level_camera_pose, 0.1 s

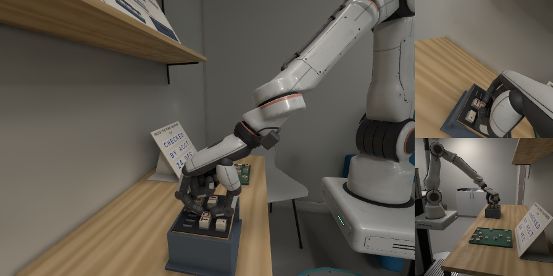R -11 279 409, -5 100 -3, -97 -4 24, 5, tips 25 48 155, 25 84 157, 9 64 89, -14 61 79, -31 59 72. Base. Camera 379, -1 24 97, 100 3 0
R497570352495600497403496524005t500500500i500500500m500500500r500500500l500500500 B500500500

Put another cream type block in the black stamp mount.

R497569352495600497403496524007t500498500i500502500l501499500
